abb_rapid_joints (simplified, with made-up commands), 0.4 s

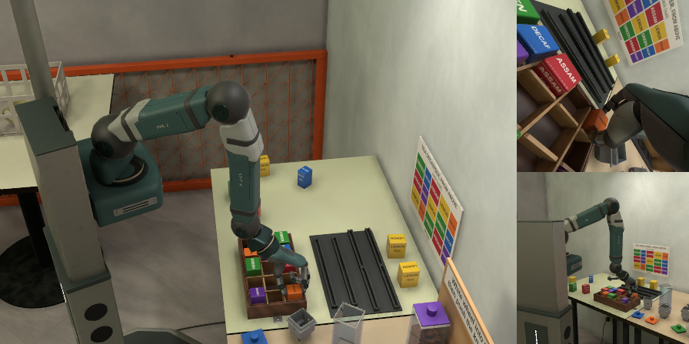R joints 45 57 124 -44 -30, 388 -332 68, -10 -33 -94, 93 -36 2, 21, tips 14 22 124, 15 73 125, 6 44 67. Torso joints 747. Base. Camera -216 -1348 1356, 36 71 -60, 89 -46 -2
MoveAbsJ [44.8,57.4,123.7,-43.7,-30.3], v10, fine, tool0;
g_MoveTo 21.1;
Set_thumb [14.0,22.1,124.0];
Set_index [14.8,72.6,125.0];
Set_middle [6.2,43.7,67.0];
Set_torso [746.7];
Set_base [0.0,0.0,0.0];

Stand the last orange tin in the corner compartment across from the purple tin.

MoveAbsJ [44.9,57.6,123.6,-43.7,-30.3], v10, fine, tool0;
g_MoveTo 26.1;
Set_thumb [14.1,18.7,124.1];
Set_index [14.8,76.7,125.0];
Set_middle [6.2,43.0,67.5];
